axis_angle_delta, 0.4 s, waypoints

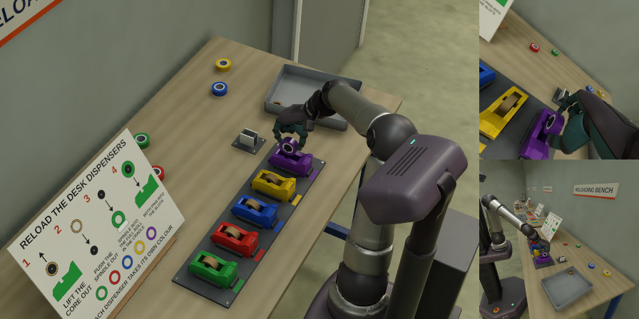R 412 -331 95, 0 0 -100, 100 1 0, 28, tips 16 17 124, 15 74 125, 7 45 62, -10 43 56, -22 42 51. Base. Camera -155 934 1440, 35 -61 -72, -87 -50 0

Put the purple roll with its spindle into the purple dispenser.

position: 0.0 0.0 -1.8; rotation: 0.04 0.05 -1.00 1.0; gripper: 1.2; thumb: 0.1 1.3 -0.2; index: 0.1 -1.2 -0.2; middle: 0.0 -0.1 0.1; ring: 0.0 0.0 0.0; little: 0.0 0.0 0.0
